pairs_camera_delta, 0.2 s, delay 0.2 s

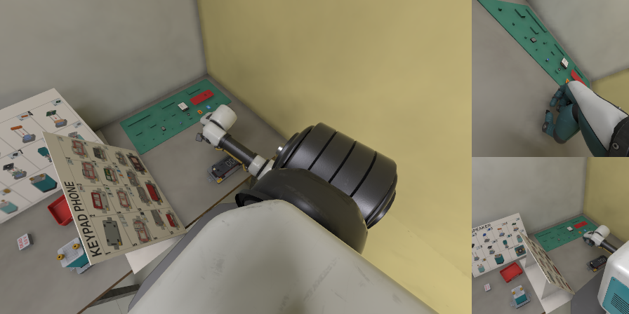R -107 -109 840, 8 41 91, -69 -64 35, 5, tips 17 32 106, 18 62 108, 7 43 74, -10 40 66, -22 39 59. Base. Head -50 60. Camera 684, 0 -50 -87

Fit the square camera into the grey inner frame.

position x=+0 y=+1 z=+0 rotation rx=-12.7 ry=-10.3 rz=+5.9 grip=+1 thumb thumb_x=+0 thumb_y=+0 thumb_z=+1 index index_x=+0 index_y=+0 index_z=+0 middle middle_x=+0 middle_y=+0 middle_z=+0 ring ring_x=+0 ring_y=+1 ring_z=-1 little little_x=+0 little_y=+0 little_z=+0 | base forward=+0 left=+0 turn_left=+0.0 | head pan=+0.0 tilt=-0.1
